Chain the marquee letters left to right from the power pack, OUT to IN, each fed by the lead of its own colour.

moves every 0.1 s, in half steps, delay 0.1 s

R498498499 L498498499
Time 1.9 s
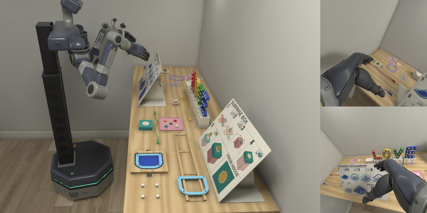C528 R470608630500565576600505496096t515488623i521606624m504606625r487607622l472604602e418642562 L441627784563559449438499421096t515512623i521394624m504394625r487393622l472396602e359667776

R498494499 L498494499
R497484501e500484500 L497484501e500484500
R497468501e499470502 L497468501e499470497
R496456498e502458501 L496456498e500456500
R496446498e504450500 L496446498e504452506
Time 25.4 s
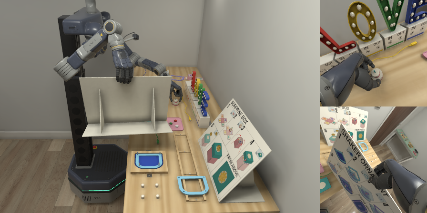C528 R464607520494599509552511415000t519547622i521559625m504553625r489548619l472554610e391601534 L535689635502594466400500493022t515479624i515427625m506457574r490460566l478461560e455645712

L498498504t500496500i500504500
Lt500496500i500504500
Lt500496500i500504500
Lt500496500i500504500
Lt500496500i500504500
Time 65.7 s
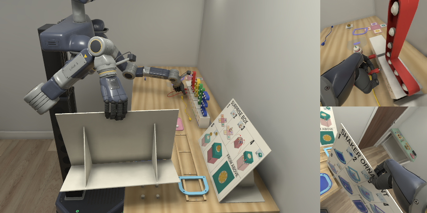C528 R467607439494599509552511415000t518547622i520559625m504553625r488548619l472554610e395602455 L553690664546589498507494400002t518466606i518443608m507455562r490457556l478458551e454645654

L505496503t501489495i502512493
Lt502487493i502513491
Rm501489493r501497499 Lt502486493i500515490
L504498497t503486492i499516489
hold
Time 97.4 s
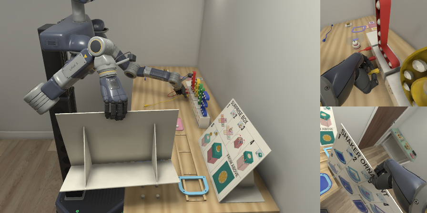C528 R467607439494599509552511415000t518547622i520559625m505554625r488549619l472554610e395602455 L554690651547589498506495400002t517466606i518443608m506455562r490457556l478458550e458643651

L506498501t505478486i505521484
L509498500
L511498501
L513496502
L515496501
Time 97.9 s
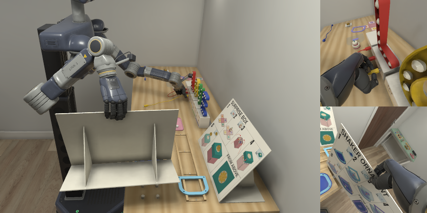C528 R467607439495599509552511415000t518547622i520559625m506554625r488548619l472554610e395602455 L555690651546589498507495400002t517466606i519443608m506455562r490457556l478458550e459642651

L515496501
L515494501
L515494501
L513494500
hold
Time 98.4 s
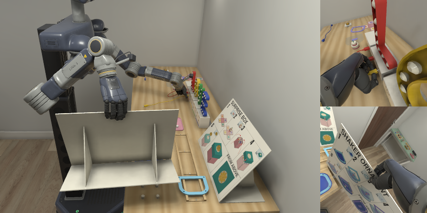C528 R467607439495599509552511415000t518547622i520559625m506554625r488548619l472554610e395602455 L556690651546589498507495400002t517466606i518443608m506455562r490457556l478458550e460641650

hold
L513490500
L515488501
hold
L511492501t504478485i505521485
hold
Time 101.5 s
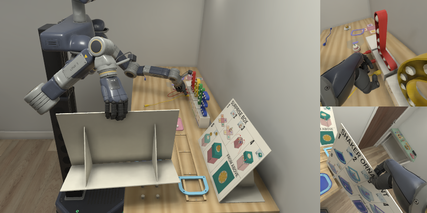C528 R467607439494599509552511415000t518547622i520559625m506554625r488548619l472554610e395602455 L551681650545589493495495400010t517470606i518435608m506456574r490461564l479461559e452646657

L451470491500562500500r500499501e422532539
L450478488502562501500r500499501e421528532
L448484487502562501500e424524522
L446488486500564500500r500500501e424520518
L445492485500564500500e429516516
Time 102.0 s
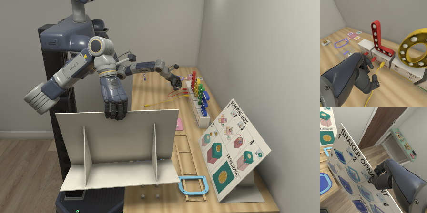C528 R467607439494599509552511415000t518547622i520559625m506554625r488548619l472554610e395602455 L537674646534589471442496419010t517470606i518435608m506456574r490460566l479461559e431653665

L446494486501564498500e438508516
L447498485501564498500e448502519
L447500485500564500500e457494523
L446500486500564500500e466488528
L446502486501564498500e474484529
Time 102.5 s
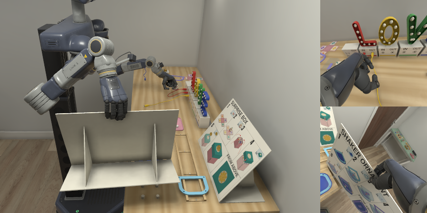C528 R467607439494599509552511415000t518547622i520559625m506554625r488548619l472554610e395602455 L522673641513590457406497466010t517470606i518435608m506456574r490460566l479461559e417653670

L445504485501564498500
L445506485500564500500
L446508484502564501500
L447508485500564500500
L447510485500564500500
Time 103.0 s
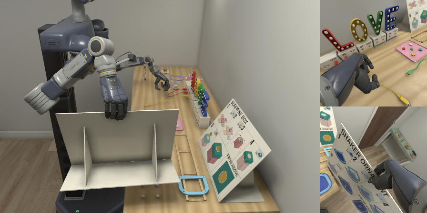C528 R467607440494599509552511415000t518547622i520559625m506554625r488548619l472554610e395602455 L507675636488590458403499525010t517470606i518435608m506456574r490460566l479461559e414649677

L446512484500564500500
L447512485500560500500e520480519
L452512485500556500500e522482518
L459512488500546500500e519488512
L469510491498532499500
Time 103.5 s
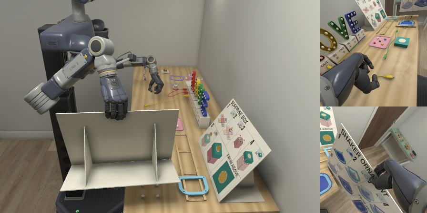C528 R467607440494599509552511415000t518547622i520559625m506554625r488548619l472554610e395602455 L493678632469590471431500573010t517470606i518435608m506456574r490460566l479461559e418645681

L479506496498516499500
L489502499500506500500
hold
hold
hold
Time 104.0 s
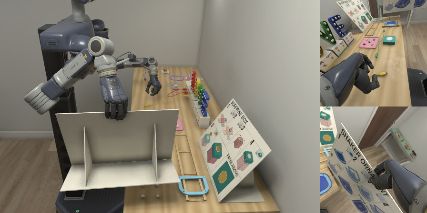C528 R467607440494599509552511415000t518547622i520559625m506554625r488548619l472554610e395602455 L489679631466590474440500580010t517470606i518435608m506456574r490460566l479461559e419645681

hold
hold
hold
L498500499
hold
hold
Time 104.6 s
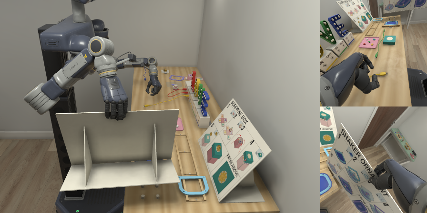C528 R467607440494599509552511415000t518547622i520559625m506554625r488548619l472554610e395602455 L489679630466590474440500580010t517470606i518435608m506456574r490460566l479461559e419645681

L499498502
hold
L497500501
L496506498500502500500
L494514495500506500500
L490528488500512500500
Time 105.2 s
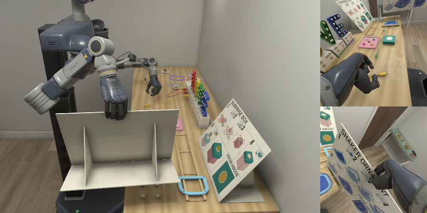C528 R467607440494599509552511415000t518547622i520559625m506554625r488548619l472554610e395602455 L489681630465590475441500581010t517470606i518435608m506456574r490460566l479461559e419645681

L488538483500516500500
L489544481499518502500
L489548481499518502500
L488548485498514499500e512504490
L488544489499510497500
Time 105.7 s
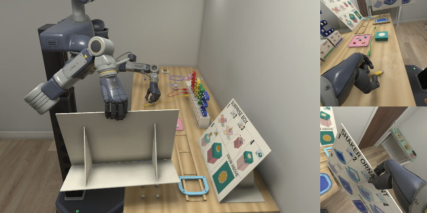C528 R468607439494599509552511415000t518547622i520559625m506554625r488548619l472554610e395602455 L486693625461590480455500589010t517470606i518435608m506456574r490460566l479461559e423647678

L491534495
L494522499500502500500
L496510500
hold
hold
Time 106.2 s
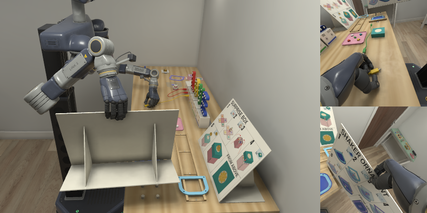C528 R467607439494599509552511415000t518547622i520559625m506554625r488548619l472554610e395602455 L485698624460590481457500590010t517471606i518435608m506456574r490460566l479461559e423648676

L498500504t500496500i500505500
Lt500495500
L499502502i501505500
L499504502i501505500
Li501505500
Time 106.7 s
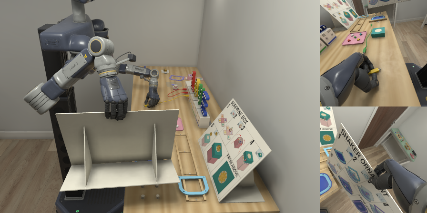C528 R467607439494599509552511415000t518547622i520559625m506554625r488548619l472554610e395602455 L485699624461590481457500590002t518466606i519441608m507456574r490460566l479461559e423648676

Lt500501499i500502498
Lt500494496i501507495m500500498r500500498l500499498
L498504504t501488493i502512492m500500497r500500497l501500497
Lt502486493i503513493m500500497r500500497l501499497
Lt501486493i502515492m500500497r500500497l501499498
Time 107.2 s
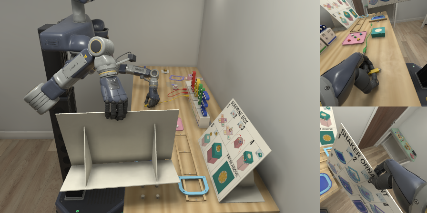C528 R467607439494599509552511415000t518547622i520559625m506554625r488548619l472554610e395602455 L485699624461590481457500590001t518466605i518443607m507456571r490460563l479461557e423648676

Lt501485492i503515492m500500497r500500497l500500498
Lm500500497r500500497l500500498
L501492503m500500497r500500497l500500498
L506478505500496500500
L513460505500482500500t501487493i502513492m500500497r500499497l500499498
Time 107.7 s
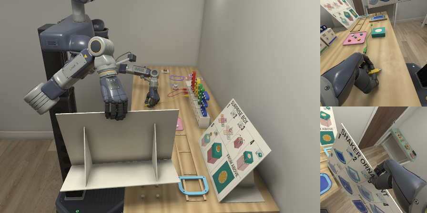C528 R467607439494599509552511415000t518547622i520559625m506554625r488548619l472554610e395602455 L486697624461590481456500590001t518466606i519443608m507456567r491460559l479460554e423648676

L519452507500464500500t501491496i501509495m500500497l500499498
L521456508502450501500t501494497i501507496m500500497l500499498e461508498
L522464509502444501500m500499498r499499499e455514491
L525472508500442500500t501492496i502508495l500499499e457518483
L529476510500440500500t501490495i502510494r499498499
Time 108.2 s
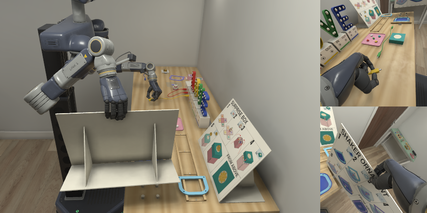C528 R467607440494599509551511415000t518547622i520559625m506554625r488548619l472554610e395602455 L493686625473590466421499561002t518466606i519443608m507455563r490459556l478458551e413651675

L532480512499440502500t501489494i502511493
L535486511499440502500t501487493i502512492
L535490511502442501500t501486492i501514491
L535492511502442501500t502485492
L535496511500440500500i503515490
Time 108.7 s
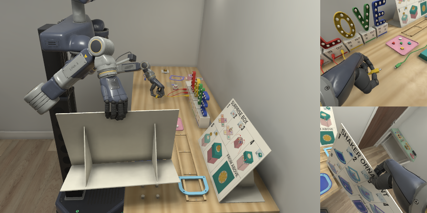C528 R467607439494599509552511415000t518547622i520559625m506554625r488548619l472554610e395602455 L504683628494590457400498509001t518465606i519443608m507455563r490457556l478458551e407657665

L535498511500440500500
Rm499488493 L536500509499440502500
L536502509499440502500
L536502509502440501500
L535502511502440501500e530502488
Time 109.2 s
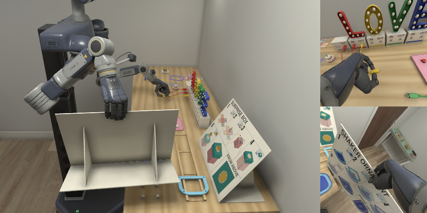C528 R467607439494599509552511415000t518547622i520559625m501553624r488549619l472554610e395602455 L515682630517590460411497454001t518465606i520443608m507455563r490457556l478458551e409662650

L533506510501440503500e544496511
L535506511499440502500e558490518
L536504509500440500500e571486520
L537502507500440500500
L537504507498440499500
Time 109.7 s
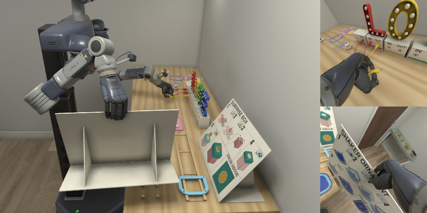C528 R467607440494599509552511415000t518547622i520559625m501553624r488549619l472554610e395602455 L526684633535590475450495414001t518465606i520443608m507455563r490457556l478458551e425659654

L537504507498440499500
L539506506500440500500
L541508507500442500500
L550516507498456499500
L557522507498472499500e573458476
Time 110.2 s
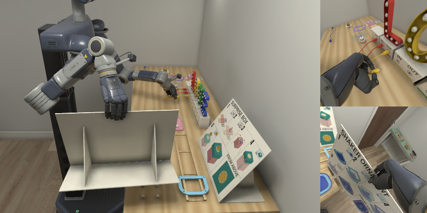C528 R468607439494599509552511415000t518547622i520559625m501553624r488549619l472554610e395602455 L539687635543590495500495400001t518465606i520443608m507455563r490457556l478458551e449651649

L546520506500486500500
L529512505500496500500
Rm504488493 L512506504
Lt501489494i501511493
Rm501489493r501498500 Lt501494497i500507496r500499499
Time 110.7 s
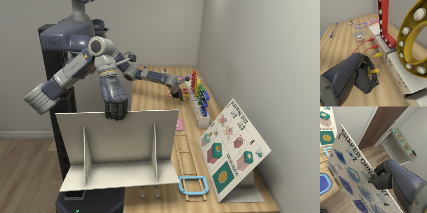C528 R467607439494599509552511415000t519546622i520559625m508554624r488548619l472554610e395602455 L547690636543590498506495400001t518466606i519443608m507455563r490457556l478458551e457646646

Ri499474487m497490495
hold
Rm500489494
hold
hold
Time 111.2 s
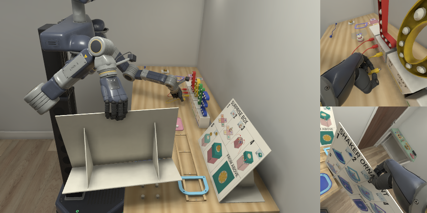C528 R467607439494599509552511415000t518546622i520559625m505554625r489549620l472554610e395602455 L547690636543590498506495400002t519466606i518443608m507455563r490457555l478458551e457646646

L508500502500502500500
L520500501
L524498501498504499500
L521498502
L516500504500502500500
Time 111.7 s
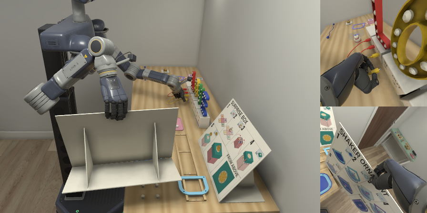C528 R468607439494599509552511415000t518546622i520559625m505554625r489549620l472554610e395602455 L551690636543590496504494400002t519466606i518443608m507455563r490457555l478458551e460644645

L512498504
Rr500497498 L507498504
L505498503
L505498503
L504498502
